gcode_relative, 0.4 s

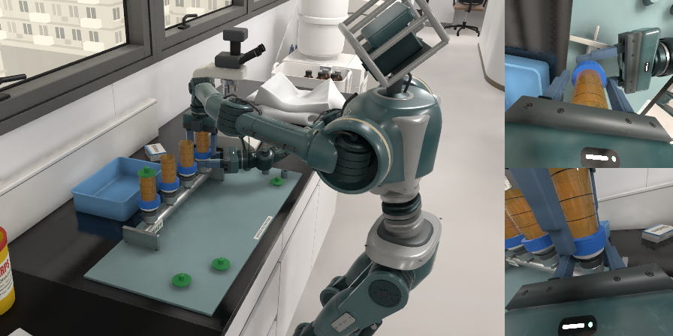R 603 46 949, 82 58 -1, 58 -82 2, 49. L 597 45 988, 0 -1 -100, -99 -17 0, 69. Base. Camera -269 1227 1662, 44 -77 -45, -86 -51 3

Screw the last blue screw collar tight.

T1 G91 G1 X0.0 Y0.0 Z0.0 A0.0 B0.0 C0.0 S39.4
T2 G91 G1 X-0.1 Y0.3 Z-0.5 A-0.2 B0.5 C46.5 S68.9
